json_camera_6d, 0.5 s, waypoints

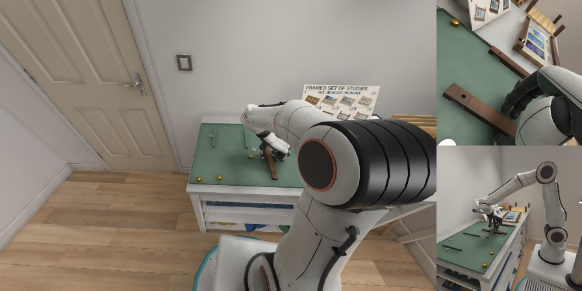R 272 59 760, 0 71 71, 100 3 -3, 40, tips 21 35 176, 33 97 178, 9 97 178, -14 57 94, -30 55 85. Base. Camera 609, 0 -71 -71
{"arm": {"position": [0.272, 0.059, 0.760], "rotation": [0.041, -0.705, 0.708, 0.999, 0.026, -0.032], "gripper": 0.040, "thumb": [0.021, 0.035, 0.176], "index": [0.033, 0.097, 0.178], "middle": [0.009, 0.097, 0.178], "ring": [-0.014, 0.057, 0.094], "little": [-0.030, 0.055, 0.085]}, "base": [0.000, 0.000, 0.000]}

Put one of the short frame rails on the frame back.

{"arm": {"position": [0.272, 0.059, 0.760], "rotation": [0.041, -0.705, 0.708, 0.999, 0.026, -0.032], "gripper": 0.018, "thumb": [0.021, 0.047, 0.176], "index": [0.033, 0.087, 0.178], "middle": [0.009, 0.086, 0.178], "ring": [-0.014, 0.057, 0.094], "little": [-0.030, 0.055, 0.085]}, "base": [0.000, 0.000, 0.000]}
